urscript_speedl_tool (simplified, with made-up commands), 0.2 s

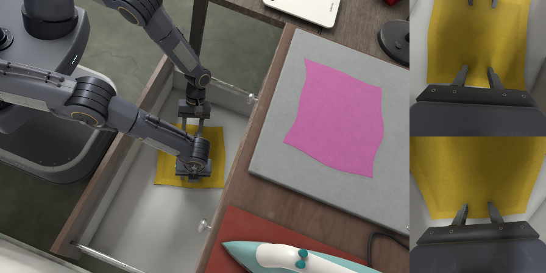R 81 1027 334, 1 100 0, 100 -1 -1, 46. L 81 1025 507, 0 88 -47, -100 0 1, 46. Camera 1408, 11 90 43, 99 -12 0

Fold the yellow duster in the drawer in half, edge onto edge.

right: speedl(in_tool([0.000, 0.000, 0.000, 0.00, 0.00, 0.00]), a=5)
right: rq_move(171)
left: speedl(in_tool([-0.001, 0.000, 0.001, 0.01, 0.00, 0.00]), a=5)
left: rq_move(171)
